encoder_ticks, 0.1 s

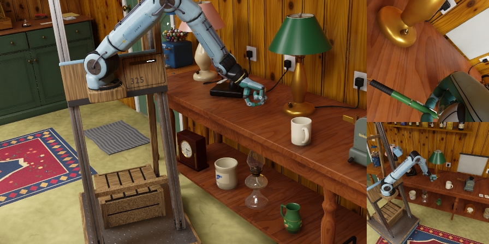R joints -52 46 25 110 47 -25 -73, 449 551 865, 27 0 -96, 17 98 5, 0, tips 17 35 106, 19 56 108, 6 44 65, -10 42 58, -22 41 52. Torso joints 637. Camera 2133 -205 1576, -90 23 -38, 28 96 -8
1455,2573,2327,3300,2579,1761,1214,0,17,35,106,19,56,108,6,44,65,-10,42,58,-22,41,52,637

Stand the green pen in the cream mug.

1391,2546,2246,3259,2608,1742,1111,0,18,40,104,20,52,107,6,45,64,-10,43,57,-22,42,52,637
